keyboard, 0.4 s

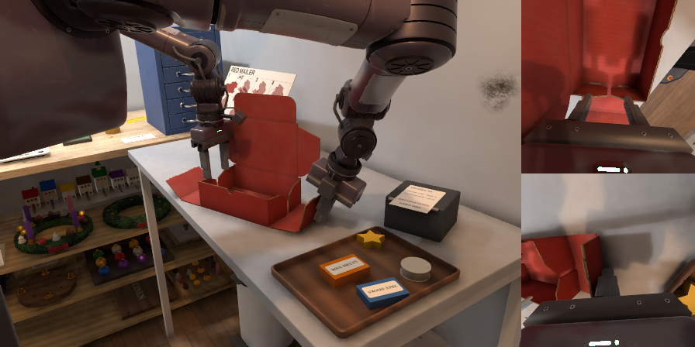R 112 417 797, -30 93 22, 75 37 -55, 0. L -133 364 981, 1 100 1, -58 2 -81, 59. Base. Camera 441, -2 36 93, 100 5 0

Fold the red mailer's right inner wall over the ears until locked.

R> a18 r46 w14 k5 l9 z37
